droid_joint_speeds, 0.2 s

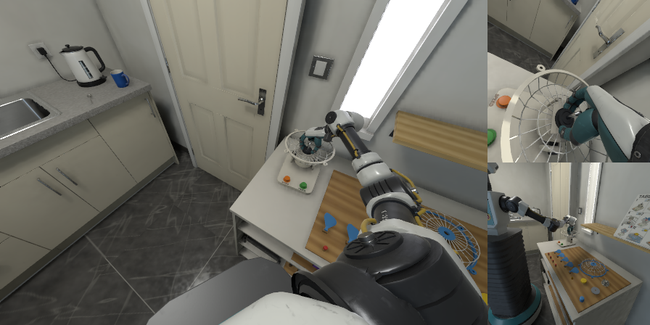R joints 22 55 70 71 -68 -36, 474 -579 136, -1 -1 -100, 96 29 -1, 34, tips 14 23 124, 24 70 125, 7 73 125, -9 40 58, -21 40 53. Torso joints 385. Base. Head -26 47. Camera 70 -40 705, 60 -30 -74, -44 -90 0

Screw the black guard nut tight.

[-0.51, -0.01, 0.65, -1.07, 0.40, 2.06, 0.80, 0.000, 0.000, 0.000, 0.000, 0.000, 0.000, 0.000, 0.000, 0.000, 0.000, 0.000, 0.000, 0.000, 0.000, 0.000, 0.000, 0.000, 0.000, 0.00, 0.00, 0.00]
